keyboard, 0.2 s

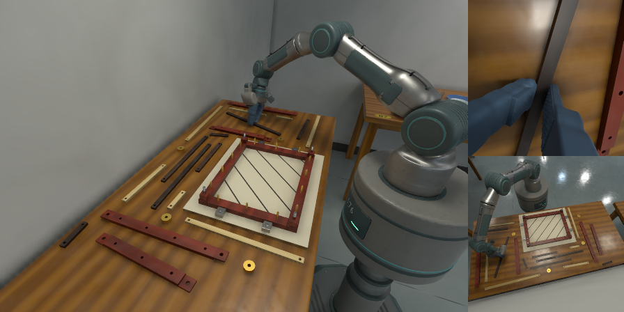R 91 563 1134, -19 96 -20, -66 -28 -70, 14. Base. Camera 576, 1 56 83, 100 -2 0

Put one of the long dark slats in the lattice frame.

> d1 r21 s10 e1 x5
